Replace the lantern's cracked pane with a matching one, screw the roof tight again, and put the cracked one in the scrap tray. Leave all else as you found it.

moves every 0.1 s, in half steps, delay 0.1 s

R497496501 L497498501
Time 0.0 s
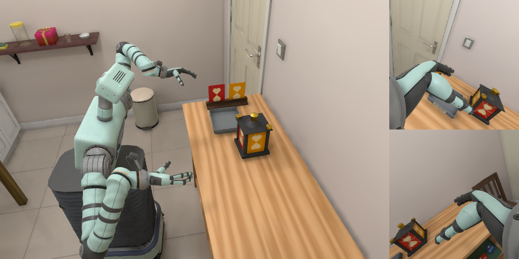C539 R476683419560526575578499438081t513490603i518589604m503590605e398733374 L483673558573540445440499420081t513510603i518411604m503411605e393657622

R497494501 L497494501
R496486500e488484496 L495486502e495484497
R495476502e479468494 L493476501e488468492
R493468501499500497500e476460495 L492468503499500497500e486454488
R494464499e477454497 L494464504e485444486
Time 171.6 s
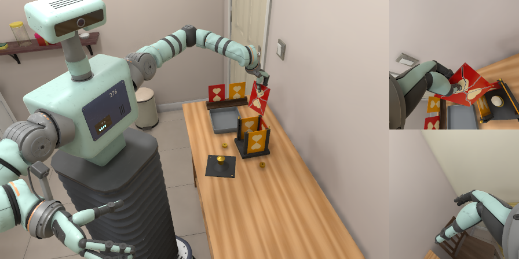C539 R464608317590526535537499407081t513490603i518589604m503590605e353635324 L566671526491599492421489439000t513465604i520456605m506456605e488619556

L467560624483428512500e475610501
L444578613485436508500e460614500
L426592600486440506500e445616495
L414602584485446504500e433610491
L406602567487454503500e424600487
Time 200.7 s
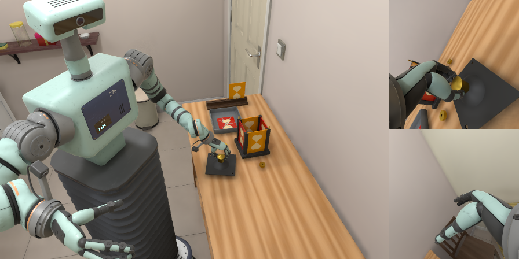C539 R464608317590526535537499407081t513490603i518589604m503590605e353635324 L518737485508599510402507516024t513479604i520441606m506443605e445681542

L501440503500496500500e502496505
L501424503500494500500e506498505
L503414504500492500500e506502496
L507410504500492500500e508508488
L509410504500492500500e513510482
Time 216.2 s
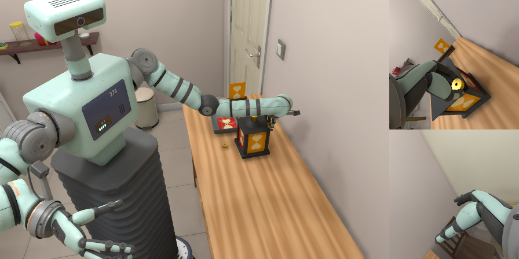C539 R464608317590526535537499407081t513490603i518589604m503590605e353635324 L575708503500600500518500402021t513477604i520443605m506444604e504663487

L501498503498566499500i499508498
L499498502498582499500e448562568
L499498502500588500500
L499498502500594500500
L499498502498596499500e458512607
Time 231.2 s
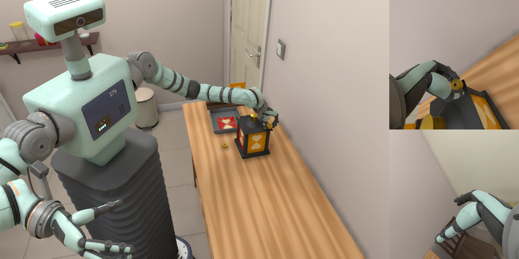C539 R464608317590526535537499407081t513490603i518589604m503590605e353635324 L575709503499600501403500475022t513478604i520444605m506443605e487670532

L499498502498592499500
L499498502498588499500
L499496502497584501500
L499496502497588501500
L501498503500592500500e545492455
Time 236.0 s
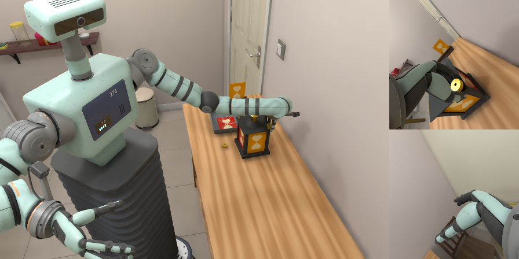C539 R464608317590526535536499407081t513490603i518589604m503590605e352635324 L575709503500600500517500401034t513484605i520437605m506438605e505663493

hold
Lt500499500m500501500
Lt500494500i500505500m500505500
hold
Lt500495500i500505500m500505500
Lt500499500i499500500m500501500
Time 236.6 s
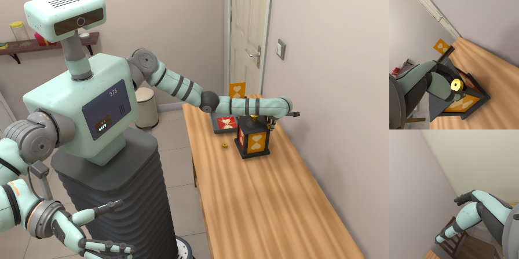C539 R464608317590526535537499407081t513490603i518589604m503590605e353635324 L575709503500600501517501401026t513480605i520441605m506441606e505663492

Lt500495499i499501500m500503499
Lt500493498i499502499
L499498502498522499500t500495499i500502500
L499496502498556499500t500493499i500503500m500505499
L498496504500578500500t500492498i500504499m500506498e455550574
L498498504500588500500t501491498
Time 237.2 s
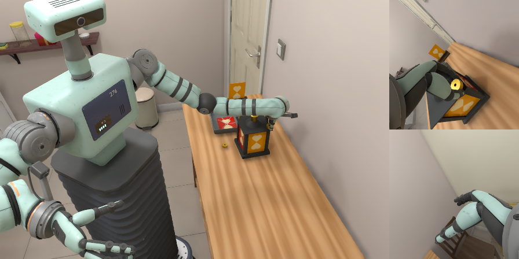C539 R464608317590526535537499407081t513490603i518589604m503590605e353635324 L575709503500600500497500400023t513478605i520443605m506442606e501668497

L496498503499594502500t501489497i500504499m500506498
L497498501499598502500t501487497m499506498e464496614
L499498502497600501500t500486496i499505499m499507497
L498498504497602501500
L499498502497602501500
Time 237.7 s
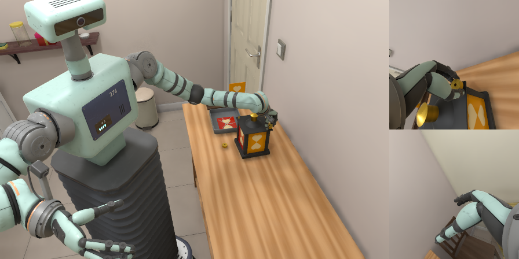C539 R464608317590526535537499407081t513490603i518589604m503590605e353635324 L575709503500600500420500440021t514477604i520444605m505443605e490671525

L499498502497602501500
L499498502498596499500
L499498502498590499500
L500496504497584501500
L501496503497580501500
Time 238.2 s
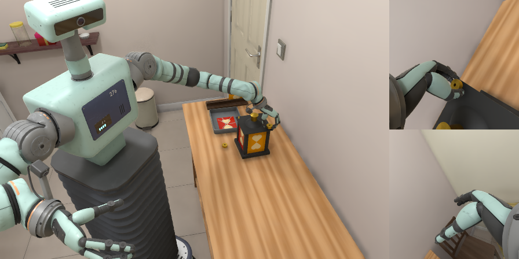C539 R464608318590526535537499407081t513490603i518589604m503590605e353635324 L575709503500600501404499529021t513477604i520444605m505443605e487660543

L501498503500582500500
L501498503500588500500
L501498503499592502500t499488497
L501498503499590502500
L500498500500574500500
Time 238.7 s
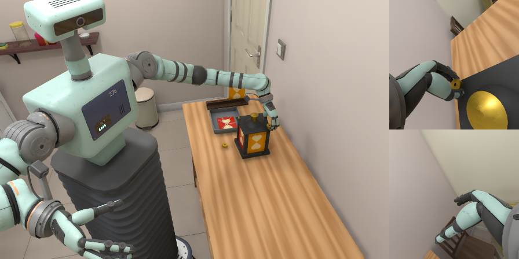C539 R464608317590526535536499407081t513490603i518589604m503590605e353635324 L575709504500600501448499586021t514477604i520443605m505443605e496656535

L500498500500552500500
L499496502499530502500
hold
L497498501502502501500
hold
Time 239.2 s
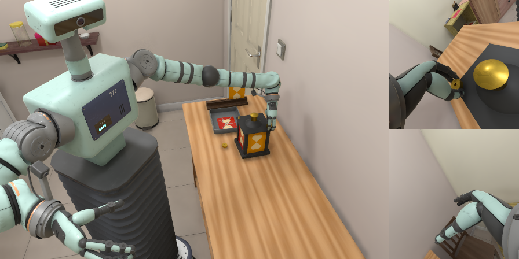C539 R464608317590526535537499407081t513490603i518589604m503590605e353635324 L575709504500600499497501600021t514477604i520443605m505443605e507650521

hold
L500496500t498492498i500503499m501504499
Lt499496499i500501500m500502500
Lt500499500i499500500m499500500
Lt500501500i500499500m499499500
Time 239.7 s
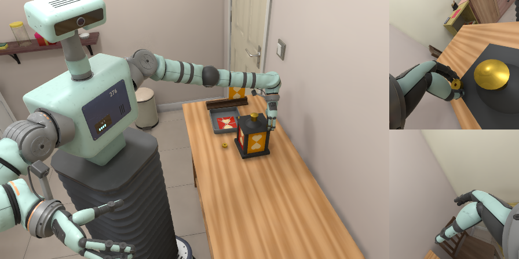C539 R464608317590526535537499407081t513490603i518589604m503590605e353635324 L575709504500600500498500600023t514478605i520443605m505443605e508650521

Lt500501500i500498500m500498500
Lt500502500i500498500m500498500
L497498501t500503500i500497500m500497500
Lt500504500i500497500
hold
Lt499502500m501499500
Li500499500m501499500
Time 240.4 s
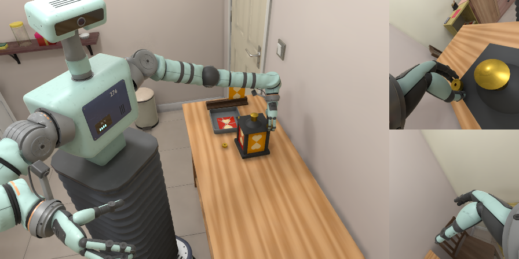C539 R464608317590526535537499407081t513490603i518589604m503590605e353635324 L575709504500600500498500600032t514483605i520439605m504439605e507650521

L499498502500476500500
L499498502500438500500m500499500
L496496503500414500500
L495496502499404497500
L496496500499406497500e444510559
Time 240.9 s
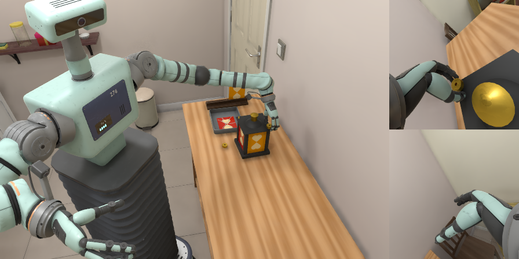C539 R464608317590526535537499407081t513490603i518589604m503590605e353635324 L575709504499600501450498587033t513484605i520438605m505437605e497655534

L496496498498416499500
L498498495498422499500
L499498497499426497500
L500496500499426497500e490522493
L497498501500420500500
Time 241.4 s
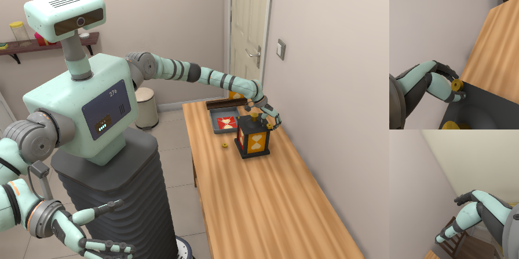C539 R464608317590526535537499407081t513490603i518589604m503590605e353635324 L575709504500600500404499527033t513484605i520438605m505437605e488656544

L497496501500412500500
L500496500501404498500
L500496500501400498500
L500496500500400500500
L498498499502402501500
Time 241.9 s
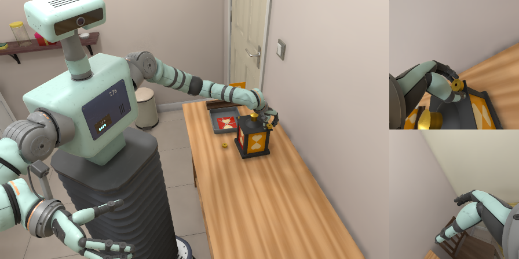C539 R464608317590526535536499407081t513490603i518589604m503590605e353635324 L575709504500600499418500443033t513484605i520438605m505437605e490667532

L497498501502400501500
L497496501502400501500
L496498498502402501500
L495500497501416503500
L495500497501444503500
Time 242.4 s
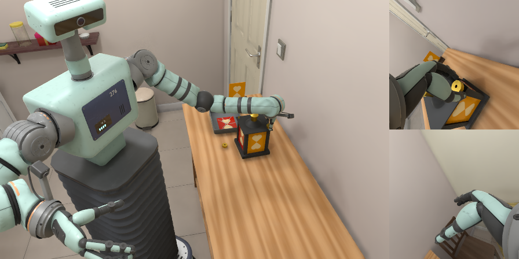C539 R464608317590526535536499407081t513490603i518589604m503590605e353635324 L576708504501600499497499400034t513484605i520438605m505437605e500669502

L496498498501470503500
L496498500502488501500
hold
hold
hold
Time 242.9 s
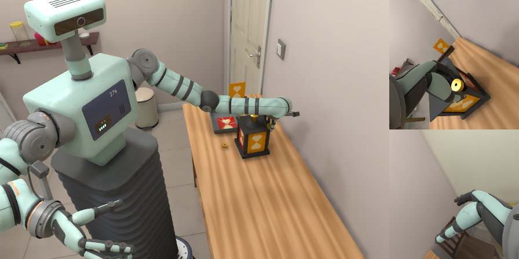C539 R464608317590526535537499407081t513490603i518589604m503590605e352635324 L575709504500600500517500401034t513484605i520438605m505437605e505663494

Lt500494500i500505500m500505500
hold
Lt500494500i500505500m500505500
Lt500498500i500501500m500501500
Lt500495498i500502499m500502499
Lt501491497i499504499m500504498
L499496502499518502500e490510520
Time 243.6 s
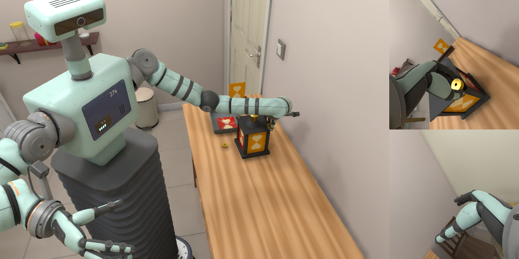C539 R464608317590526535537499407081t513490603i518589604m503590605e353635324 L575709503500600500517500401024t513478605i520442605m505442605e505663494

L500496504499552502500t500491498i499505499m500504499
L500496504498578499500t500490498
L498496504498588499500t501489498i500505499m500504499
L497496501500594500500t502487497i500505499m500505499e462510608
L499498502500600500500
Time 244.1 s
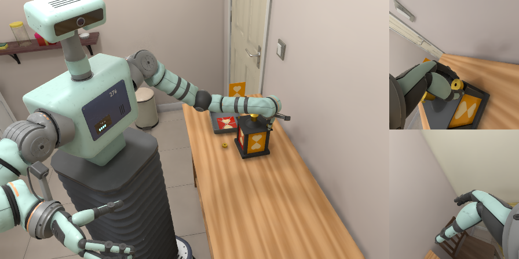C539 R464608317590526535537499407081t513490603i518589604m503590605e352635324 L575709504500600500466500406022t512478604i520443605m505443605e497671509

L499498502499604502500m500505498
L499496502499604502500
L499498502497604501500
L497498501497604501500
L498498499497598501500
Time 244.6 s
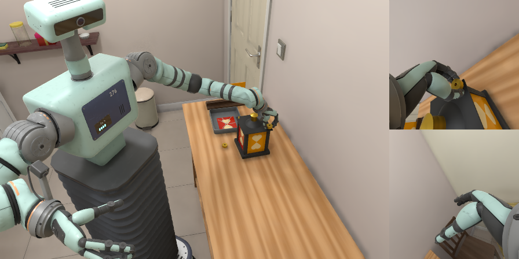C539 R464608317590526535537499407081t513490603i518589604m503590605e353635324 L575709504499600501403500474021t513477604i520443605m505444605e489664537

L498498499497590501500
L500496500498584499500
L500496500498580499500
L498496499500582500500
L498498499500588500500
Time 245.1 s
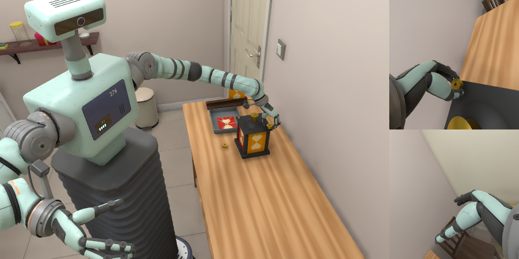C539 R464608318590526535537499407081t513490603i518589604m503590605e353635324 L575709504500600500417499556021t513477604i520443605m505443605e490654544

L500498500500592500500
L498496499500592500500
L496496498500578500500
L498498499500554500500
L496496498502530501500
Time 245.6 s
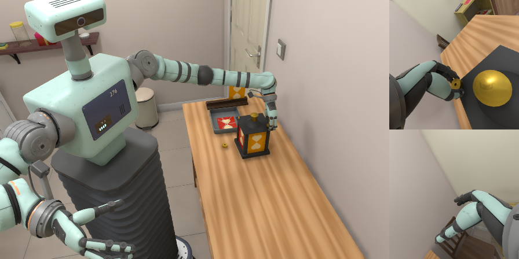C539 R465608317590526535536499407081t513490603i518589604m503590605e353635324 L575709504500600500483500599021t513477604i520443605m505443605e503652528

L495496497502512501500
hold
L496496500
hold
Lt500494498i499503499m500502499
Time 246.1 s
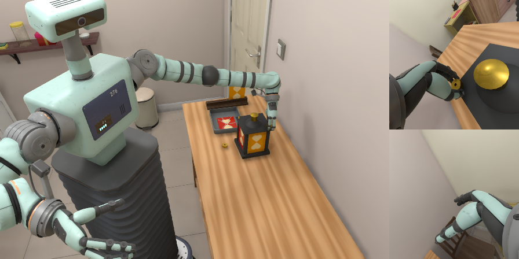C539 R465607318590527535537499407081t513490603i518589604m503590605e353635324 L575709504500600500497500600021t513477604i520443605m505444605e507650523

Lt501500500i500501500m500501500
Lt500501500i500499500m500499500
Lt500501500i500498500m500498500
Lt500501500i500497500m500497500
Lt501502500i500497500m500497500
Lt501504500i500497500m500496500
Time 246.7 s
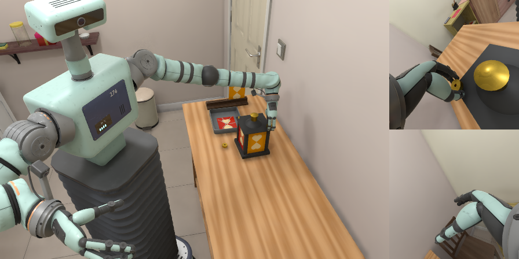C539 R464608317590526535537499407081t513490603i518589604m503590605e353635324 L575709504500600500497500600027t512480605i520441605m505441605e507650523

Lm500498500
Lt500503500i500498500
Lm500499500
L499498502500478500500
L499498502500440500500
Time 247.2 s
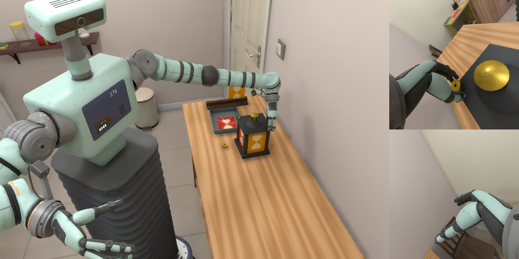C539 R464608317590526535537499407081t513490603i518589604m503590605e353635324 L575709504500600500495500600033t513484605i520438605m505438605e507650523

L496496503501414498500
L495496502501404498500
L496496500498408499500
L497496496497418496500e467494539
L499498497499426497500
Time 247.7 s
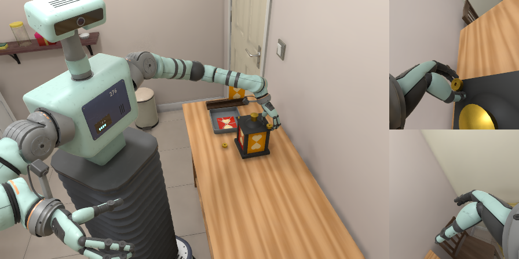C539 R464607318590526535537499407081t513490603i518589604m503590605e353635324 L575709504499600501424498566034t513484605i520438605m505437605e492653542

L499498497498432499500
L498498499498430499500
L499496502500424500500e496528485
L499496502500418500500
L500496500501410498500
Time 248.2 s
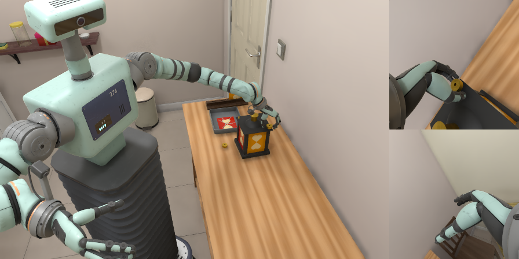C539 R464608317590526535537499407081t513490603i518589604m503590605e353635324 L575709504499600500400499502034t513484605i520438605m505437605e489656544

L500494500501404498500
L500496500501402498500
L500498500502402501500
L498498499502402501500
L498498499502404501500
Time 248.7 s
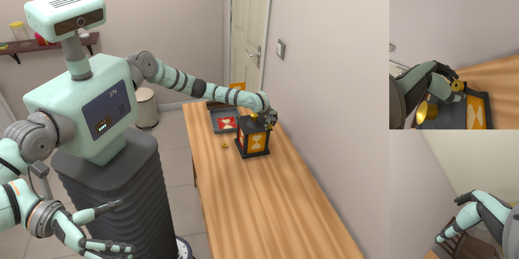C539 R464608317590526535536499407081t513490603i518589604m503590605e353635324 L575709504500600499438499422034t513484605i520438605m505437605e494667526

L497496501502404501500
L496498500502418501500
L495500497501444503500
L495500497501468503500
hold
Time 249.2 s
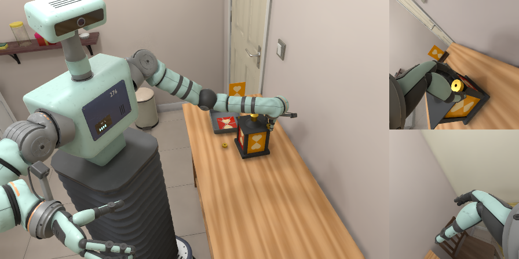C539 R464608317590526535536499407081t513490603i518589604m503590605e353635324 L575709504500600500505500400034t513484605i520438605m505437605e503665501

L496498503500498500500
hold
hold
hold
Lt500497500i500502500m500502500
Lt500494500i500504500m500504500
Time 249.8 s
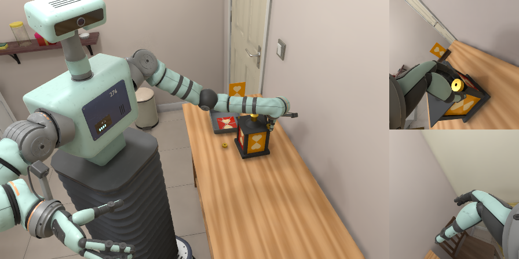C539 R464608317590526535536499407081t513490603i518589604m503590605e353635324 L575709504500600500508500400034t513484605i520438605m505437605e504665499

Li500504500
Lt499495500i500504500m501504500
Lt499499500i500502500m501502500
Lt500496499m500501500
Lt501491498i499503499m500502499
hold
L499496502500506500500t501491498i499505499m500504499
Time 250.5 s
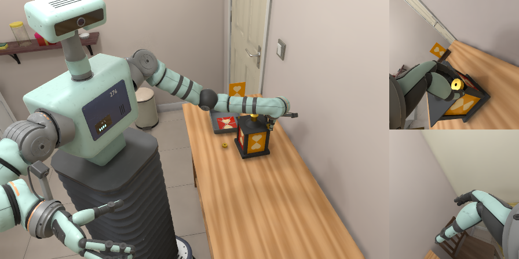C539 R464608317590526535537499407081t513490603i518589604m503590605e353635324 L575709503500600500507500400023t513478604i520442605m505443605e504665499

L499496502500534500500e485514539
L498496504500564500500t500491498
L498498504498582499500t501490498i500505499m500504499
L498498504498590499500t501488497i500506499m500505499
L499498502500594500500t501487496m500505498
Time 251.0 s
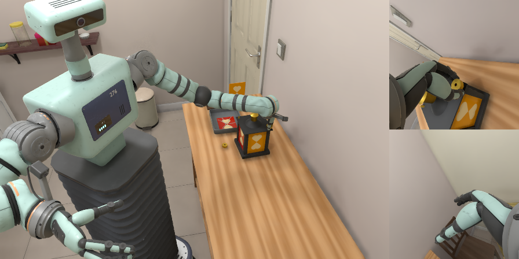C539 R464608317590526535537499407081t513490603i518589604m503590605e353635324 L575709504500600500458500409022t513477604i520443605m505443605e498669512

L499498502499598502500
L499498502499600502500e474456597
L499498502497598501500i499506498
L499498502497596501500
L500498500498594499500
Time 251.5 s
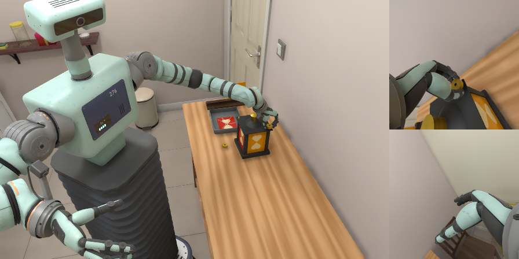C539 R464608317590526535537499407081t513490603i518589604m503590605e353635324 L575709504499600501402499478021t513477604i520443605m506443604e490661538

L500496500498586499500
L499496502497578501500
L500498500499572502500
L500498500500572500500
L500496500498576499500
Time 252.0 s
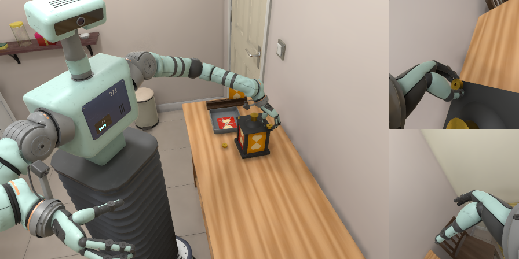C539 R464608317590526535537499407081t513490603i518589604m503590605e353635324 L575709504499600501415499552021t513477604i520443605m506443604e490651546

L500496500500582500500
L499498502500586500500
L498498499500582500500
L498496499500564500500
L498496499500542500500
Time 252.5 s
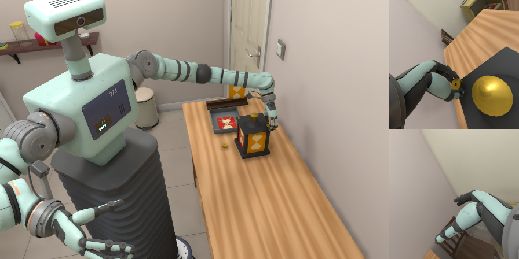C539 R464608317590526535536499407081t513490603i518589604m503590605e353635324 L575709504500600500473500596021t513477604i520443605m506443604e500652533

L496496498502522501500
L496496500
hold
hold
hold
Lt501491498i499505499m500503499
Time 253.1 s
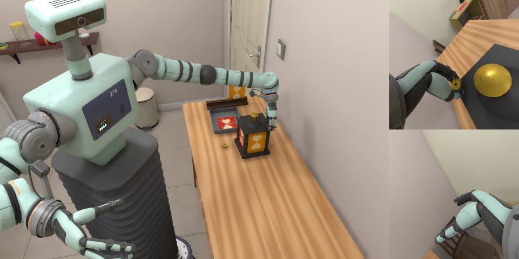C539 R464608317590526535537499407081t513490603i518589604m503590605e353635324 L575709504500600500487500599021t513477604i520443605m506443604e504651527

Lt500497500i500502500m500501500
Lt500501500i500499500m500499500
Lt500501500i500498500
Lt500501500i500498500m500498500
Lt500502500i500497500m500497500
Lt500503500m500496500
Lm500498500
Lt500503500i500499500m500499500
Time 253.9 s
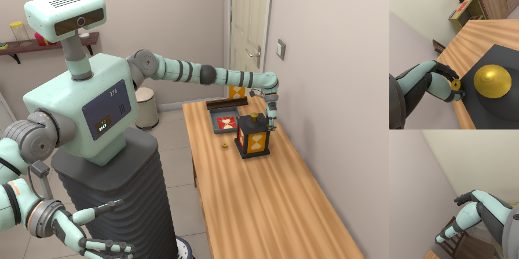C539 R464608317590526535537499407081t513490603i518589604m503590605e353635324 L575709504500600500487500599029t513481604i520439605m505439604e504651527

Li500499500m500499500
L499498502500494500500m500499501
L499498502500460500500i500499500
L497496501500424500500
L496496503501410498500
L496496500499410497500
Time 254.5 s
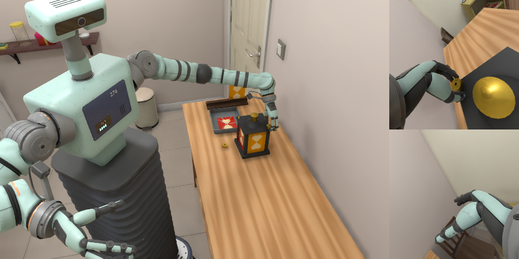C539 R465608317590526535537499407081t513490603i518589604m503590605e353635324 L575709504499600501459499591033t513483604i520438605m506438605e498653536

L497496496497420496500
L497496496499430497500e481490524
L499496497498434499500
L501496498498434499500
L499498502500430500500
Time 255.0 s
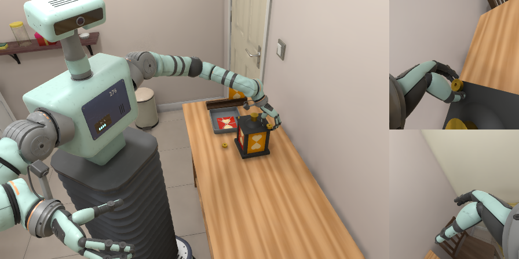C539 R464608317590526535537499407081t513490603i518589604m503590605e353635324 L575709504500600500408500539033t513483604i520438605m506438605e490650546

L497498501500422500500
L499496502500414500500
L499494502501408498500
L500496500501404498500
L500496500500404500500
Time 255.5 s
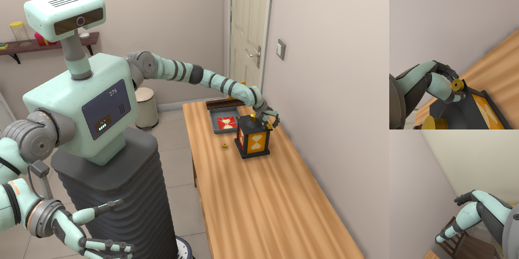C539 R464608317590526535536499407081t513490603i518589604m503590605e353635324 L575709504500600499407499464033t513483604i520438605m506438605e492658539

L498496499502404501500
L498498499502404501500
L498498499502404501500
L496498498502408501500
L495498497502432501500
